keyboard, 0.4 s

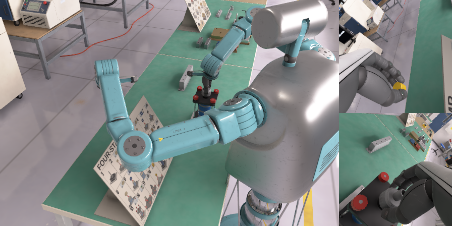R 174 780 1166, 0 100 0, 19 0 98, 39, tips 14 19 124, 24 74 125, 5 73 126. L -216 666 915, 0 100 0, 38 0 -92, 13, tips 15 -31 124, 24 -57 125, 6 -61 125. Base. Camera 1783, 0 62 79, 100 0 0

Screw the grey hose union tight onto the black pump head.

R> w1 q50 z7 thumb 1 -2 0 index 0 3 0 middle 1 4 0 L> x13
